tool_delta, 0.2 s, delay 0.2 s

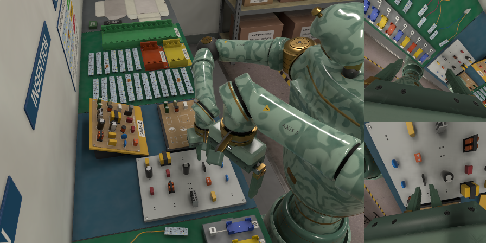R 67 869 773, 0 100 0, -98 0 -20, 22. L 102 572 453, 0 100 0, -66 0 75, 110. Base. Camera 931, -1 68 74, 100 1 0

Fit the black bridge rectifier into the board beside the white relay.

R509499517500501500500 L500500500 B500500500
